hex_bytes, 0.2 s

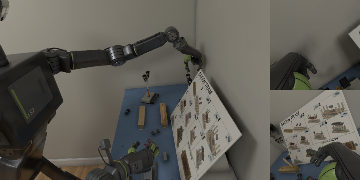R -40 504 483, 9 35 93, 100 0 -10, 30, tips 15 24 124, 24 69 125, 6 69 126, -10 40 66, -21 39 59. L 251 422 889, 0 100 6, -100 0 6, 22, tips 15 -21 125, 15 -73 126, 6 -44 74, -10 -40 66, -21 -39 60. Base. Camera 635, -7 49 87, 99 14 0

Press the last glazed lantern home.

800800800800800800AF38008008008008008008008008008008008008008008007FB80F83F800800800C52800800800800800800800800800800800800800800800800800800
